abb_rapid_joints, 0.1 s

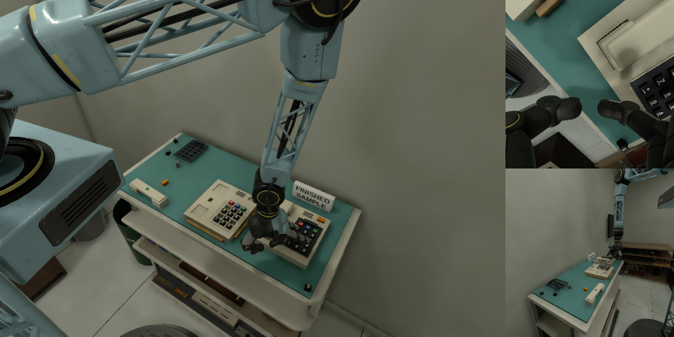R joints 47 71 5 116 31 -11 -27, 421 -320 76, 2 -3 -100, 66 -75 4, 18, tips 0 -22 158, 30 117 164, 0 19 160, -30 125 157. Torso joints 905. Base. Camera -98 -452 896, 69 25 -68, 37 -93 3
MoveAbsJ [46.8,71.3,5.5,116.0,30.5,-10.8,-26.7], vmax, fine, tool0;
g_MoveTo 17.7;
Set_thumb [0.0,-21.6,157.7];
Set_index [30.3,116.7,163.8];
Set_middle [0.0,19.4,160.3];
Set_ring [-30.3,124.9,156.8];
Set_torso [904.9];
Set_base [0.0,0.0,0.0];

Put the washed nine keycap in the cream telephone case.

MoveAbsJ [51.9,72.2,4.0,111.8,34.9,-7.9,-21.3], vmax, fine, tool0;
Set_index [30.3,121.6,159.3];
Set_middle [0.0,18.9,160.2];
Set_ring [-30.3,124.5,157.1];
